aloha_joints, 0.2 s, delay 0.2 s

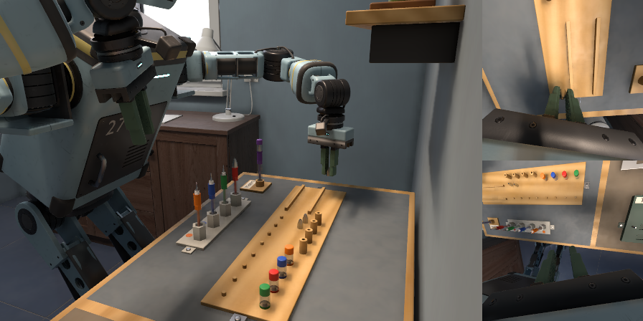R joints 119 73 -63 129 -64 99 -132, 357 -278 283, 0 25 -97, 24 -94 -24, 26. L joints 119 39 -102 89 90 -79 -58, 562 227 79, 1 0 -100, -95 32 -1, 12. Torso joints 385. Base. Camera 742 -757 414, -39 87 -30, 92 40 -2
[2.084, 0.683, -1.774, 1.562, 1.578, -1.371, -1.016, 0.11, 2.085, 1.266, -1.093, 2.258, -1.117, 1.723, -2.298, 0.24, 0.385, 0.000, 0.000, 0.000]

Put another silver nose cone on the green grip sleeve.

[2.190, 0.678, -1.742, 1.782, 1.642, -1.460, -0.331, 0.00, 2.087, 1.266, -1.092, 2.257, -1.115, 1.725, -2.298, 0.24, 0.385, 0.000, 0.000, 0.000]
